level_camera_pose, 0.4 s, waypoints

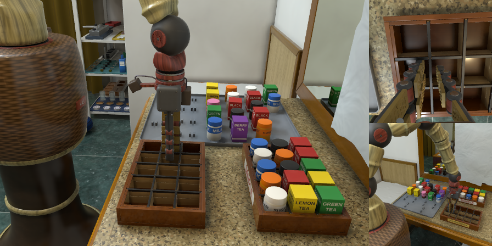R -28 408 681, 0 100 1, -5 1 -100, 18. Base. Camera 459, 1 44 90, 100 -2 0
R493602420500600501495501400018 B500500500

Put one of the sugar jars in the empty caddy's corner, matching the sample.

R493600420500600501495501400018
